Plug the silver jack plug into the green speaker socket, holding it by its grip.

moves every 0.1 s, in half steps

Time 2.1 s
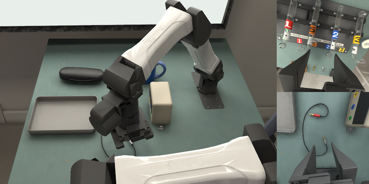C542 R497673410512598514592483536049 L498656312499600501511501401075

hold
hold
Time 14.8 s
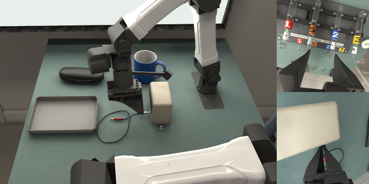C542 R510677430516592465505464407006 L499656312499600501511501401075

R486502499513504513500
R491504502521504516500
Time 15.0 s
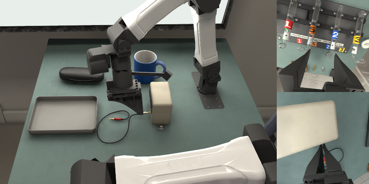C542 R509677429514593466506465407006 L499656312499600501511501401075

R491504505527506520500
R491504508527506520500
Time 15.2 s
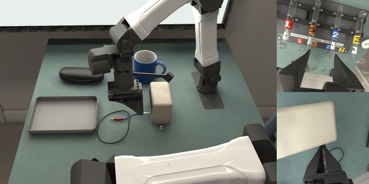C542 R509677429511595470507469405006 L498656312499600501511501401075

R489504509525508518500
R491502508520508515500
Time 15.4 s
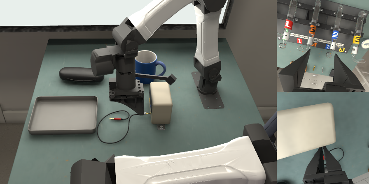C542 R509677429507597476508475403006 L498656312499600501511501401075

R491502508515506511500
R492502506
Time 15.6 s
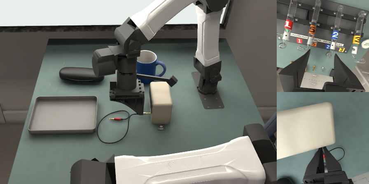C542 R509677430504598479508479402006 L498656312499600501511501401075

R494502505507504505500
hold
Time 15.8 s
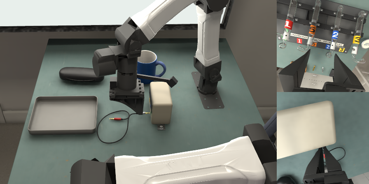C542 R509678430503598481507481402006 L499656312499600501511501401075

hold
hold
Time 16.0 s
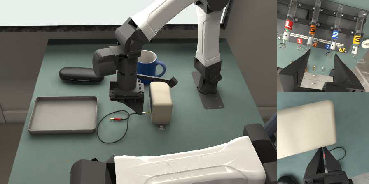C542 R508678430502598482507482402006 L499656312499600501511501401075

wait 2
R500502503
R503504503
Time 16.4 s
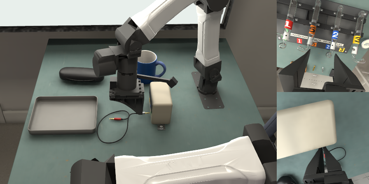C542 R509678430502598482507482402006 L499656312499600501511501401075

R505504503
R507502502501502502500
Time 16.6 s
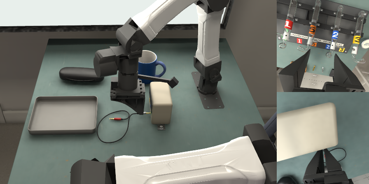C542 R509678431503598482507482402006 L499656312499600501511501401075

R518498503502502496500
R528496506502502490500
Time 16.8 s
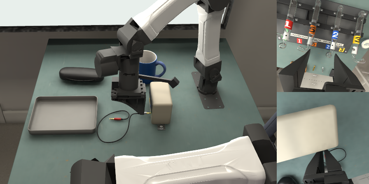C542 R510678431502598482507482402006 L499656312499600501511501401075

R529496507503502487500
R529496507
hold
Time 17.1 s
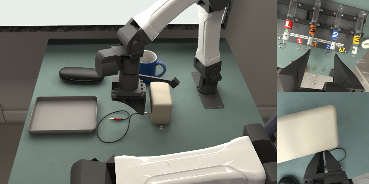C542 R510678431503598482507482402006 L499656312499600501511501401075

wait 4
R528496506
R535496508503500487500
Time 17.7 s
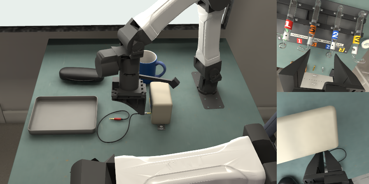C542 R511678431503598482506482402006 L499656312499600501511501401075

R542494510503500485500
R542494510
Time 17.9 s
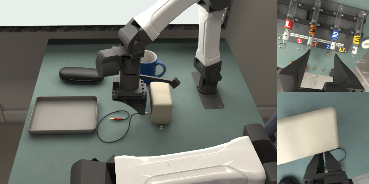C542 R511678431503598482506482402006 L499656312499600501511501401075

hold
R540494508504500483500
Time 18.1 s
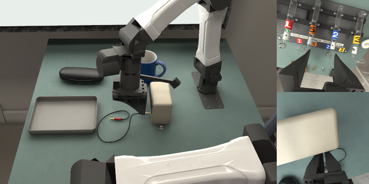C542 R511678431503598482506482402006 L498656312499600501511501401075

hold
hold
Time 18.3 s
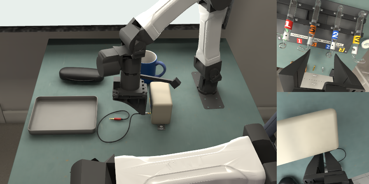C542 R511678431502598482507482402006 L498656312499600501511501401075

R551492512505500478500
R565490513505500475500
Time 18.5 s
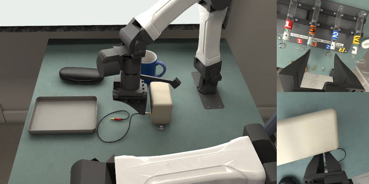C542 R511678431502598482507482402006 L499656312499600501511501401075

R586484520508500465500
R608478525509502454500
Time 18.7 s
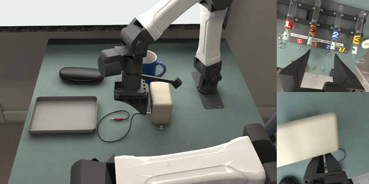C542 R512678431502598482507482402006 L498656312499600501511501401075

R624470530510502446500
R642462534512502436500
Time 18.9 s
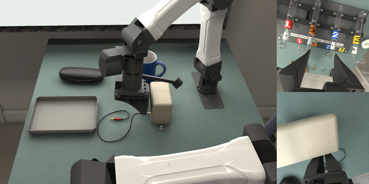C542 R513678431502598482507482402006 L499656312499600501511501401075

R660456537514502426500
R674448538516502419500
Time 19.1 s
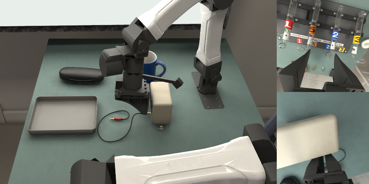C542 R514678431503598482506482402006 L498656312499600501511501401075

R675448540
R667448539515502420500
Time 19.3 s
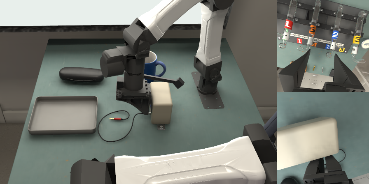C542 R515678431503598483507483402006 L498656312499600501511501401075

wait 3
R647454534514502429500
R631462530510502437500
R615470527510502446500
R597478524509500454500
R578484519506500464500
R557488513506500472500
R536494509503500482500
R514498504501500492500
R487500497498500504500
R464502491497500515500
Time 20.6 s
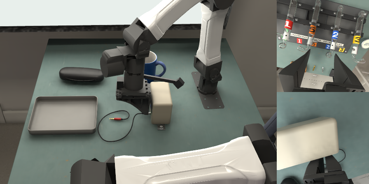C542 R513678431502598482506482402006 L499656312499600501511501401075

R460502489497500518500
R461502491
R464502491
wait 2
R482502494498500507500
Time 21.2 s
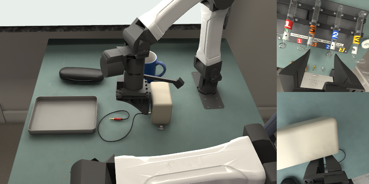C542 R513679431501598482507482402006 L499656312499600501511501401075

R495502497498500501520
R499502498
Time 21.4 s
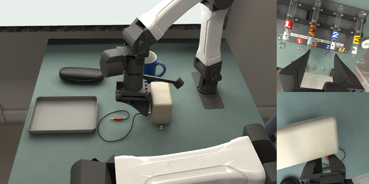C542 R512679431501598482507482402026 L499656312499600501511501401075

R500502500500500500500
hold
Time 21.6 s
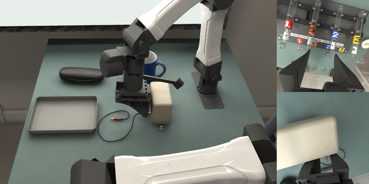C542 R512679431501598482507482402026 L498656312499600501511501401075

R500498500500500500504
R494484502
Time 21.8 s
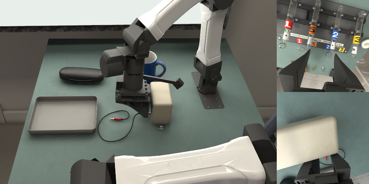C542 R512679431501598482506482402030 L499656312499600501511501401075

R484466506500500500531
R464448506
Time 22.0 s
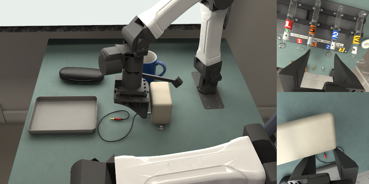C542 R510676430499598481506481402061 L499656312499600501511501401075

R448438509500498497523
R449444511
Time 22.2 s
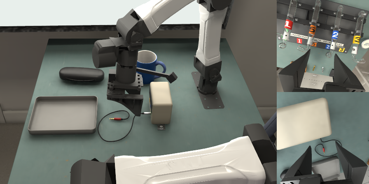C542 R504671430497598481505481402075 L499656312499600501511501401075

R462454513
R486470511
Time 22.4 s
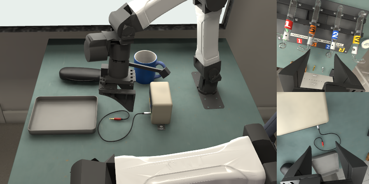C542 R500668431497598481506481402075 L499656312499600501511501401075

hold
hold
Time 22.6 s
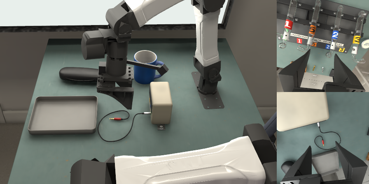C542 R500667432499598482506482402075 L499656312499600501511501401075

hold
hold
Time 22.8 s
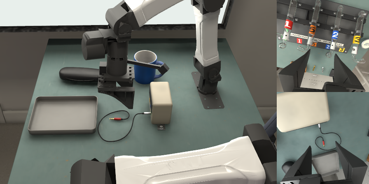C542 R501666432500598482506482402075 L499656312499600501511501401075

R504500499500498497500
R503500500
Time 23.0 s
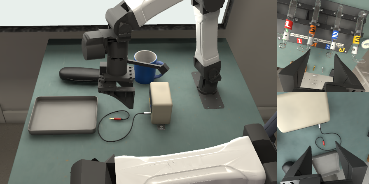C542 R501666432500598482506482402075 L498656312499600501511501401075

hold
hold
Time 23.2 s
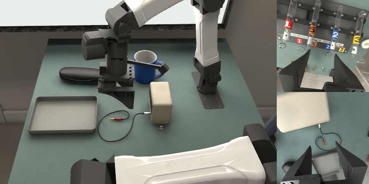C542 R501666432500598482506482402075 L499656312499600501511501401075

hold
hold
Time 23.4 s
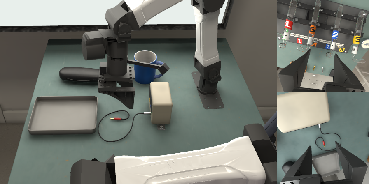C542 R501666432501598482506482402075 L499656312499600501511501401075

hold
hold
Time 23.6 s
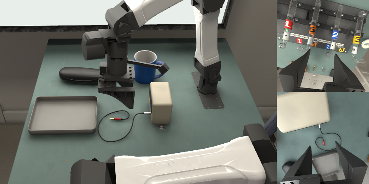C542 R501666432501598482506482402075 L499656312499600501511501401075

done
